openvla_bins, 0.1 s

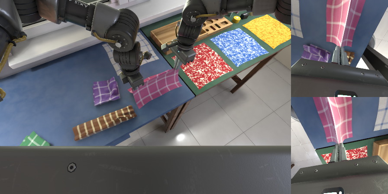R 152 -147 686, -3 48 88, -50 -77 40, 2. L -49 -45 631, 3 45 89, 49 77 -41, 2. Base. Head 0 62. Camera 1413, 0 -47 -88

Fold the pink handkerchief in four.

129 127 122 128 128 128 9 129 127 122 128 128 128 9 128 128 128 128 128
